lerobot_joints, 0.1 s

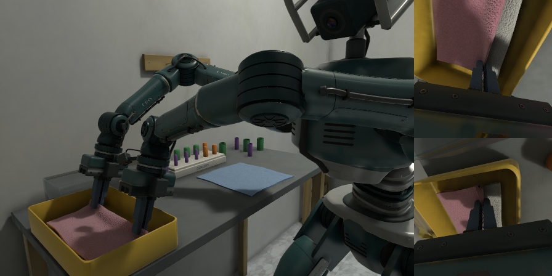R joints -62 140 37 87 -67 42 97, 574 -281 43, 29 12 -95, -86 -40 -31, 4. L joints 101 -14 -113 67 -88 75 15, 493 -107 44, 28 13 -95, -87 -39 -31, 4. Torso joints 290. Base. Camera 564 452 345, -37 -91 -20, -92 39 -2
{"right_j1.pos": -62.4, "right_j2.pos": 139.8, "right_j3.pos": 37.3, "right_j4.pos": 86.5, "right_j5.pos": -66.8, "right_j6.pos": 41.8, "right_j7.pos": 96.7, "right_grip.pos": 4, "left_j1.pos": 100.6, "left_j2.pos": -13.7, "left_j3.pos": -113.1, "left_j4.pos": 67.2, "left_j5.pos": -88.1, "left_j6.pos": 75.2, "left_j7.pos": 15.0, "left_grip.pos": 4, "t1.pos": 289.7, "forward.pos": 0.0, "left.pos": 0.0, "turn_left.pos": 0.0}

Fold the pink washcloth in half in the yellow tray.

{"right_j1.pos": -62.6, "right_j2.pos": 139.6, "right_j3.pos": 37.2, "right_j4.pos": 86.7, "right_j5.pos": -66.5, "right_j6.pos": 42.2, "right_j7.pos": 96.3, "right_grip.pos": 0, "left_j1.pos": 100.2, "left_j2.pos": -13.8, "left_j3.pos": -113.0, "left_j4.pos": 67.2, "left_j5.pos": -87.8, "left_j6.pos": 75.3, "left_j7.pos": 14.9, "left_grip.pos": 0, "t1.pos": 289.7, "forward.pos": 0.0, "left.pos": 0.0, "turn_left.pos": 0.0}
